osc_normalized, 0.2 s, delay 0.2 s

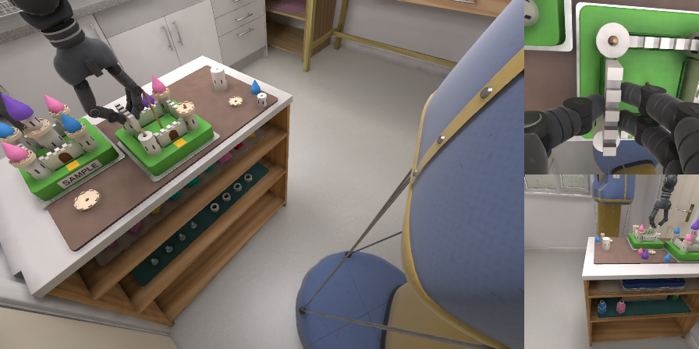R 799 15 953, -2 -8 -100, -28 -96 8, 8, tips 0 -16 176, 15 14 178, -15 14 178. Camera 250 279 1305, 32 -52 -79, -89 -45 -6

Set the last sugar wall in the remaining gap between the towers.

[0.001, 0.001, -0.070, 0.000, 0.000, 0.000, 1.00, 0.000, 0.000, 0.000, 0.000, 0.000, 0.000, 0.000, 0.000, 0.000]
